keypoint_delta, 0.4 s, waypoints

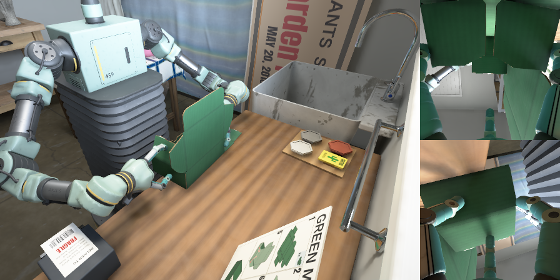R -163 512 563, 37 35 86, -55 -66 51, 91, tips 0 -53 147, 46 27 147, -46 27 146. L -16 497 733, -57 26 -78, 77 51 -38, 142, tips 0 94 139, 81 -48 139, -78 -45 142. Base. Camera 1362, 0 60 80, 100 0 0

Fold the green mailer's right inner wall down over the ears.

R507503509498478491556575452t500527495i468481492m533481492 L500500500499500499499500499t500497501i497502502m500500500 B500500500
